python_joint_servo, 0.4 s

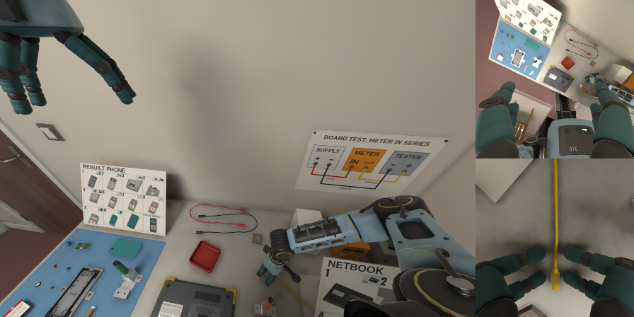R joints 52 59 -104 113 48 -58 -44, 303 -234 812, 0 0 -100, -39 92 0, 21, tips 19 -19 108, 19 19 108, -19 19 108, -19 -19 108. L joints 146 8 -123 45 -36 115 -57, 471 121 1464, 0 0 -100, 0 -100 0, 112, tips 19 66 131, 19 -66 131, -19 -66 131, -19 66 131. Torso joints 828. Base. Camera 134 -30 1542, 75 -27 -61, -34 -94 0
right.servo_j([0.906, 1.036, -1.823, 1.974, 0.840, -1.012, -0.770])
right.gripper.move(0.021)
right.move_thumb(0.019, -0.019, 0.108)
right.move_index(0.019, 0.019, 0.108)
right.move_middle(-0.019, 0.019, 0.108)
right.move_ring(-0.019, -0.019, 0.108)
left.servo_j([2.544, 0.142, -2.145, 0.789, -0.637, 2.013, -0.997])
left.gripper.move(0.112)
left.move_thumb(0.019, 0.066, 0.131)
left.move_index(0.019, -0.066, 0.131)
left.move_middle(-0.019, -0.066, 0.131)
left.move_ring(-0.019, 0.066, 0.131)
torso.move(0.828)
base.move(0.000, 0.000, 0.000)

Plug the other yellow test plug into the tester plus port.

right.servo_j([0.901, 1.028, -1.825, 1.959, 0.838, -1.003, -0.772])
right.gripper.move(0.013)
right.move_thumb(0.019, -0.015, 0.109)
right.move_index(0.019, 0.015, 0.109)
right.move_middle(-0.019, 0.015, 0.109)
right.move_ring(-0.019, -0.015, 0.109)
left.servo_j([2.538, 0.135, -2.146, 0.775, -0.638, 2.018, -1.002])
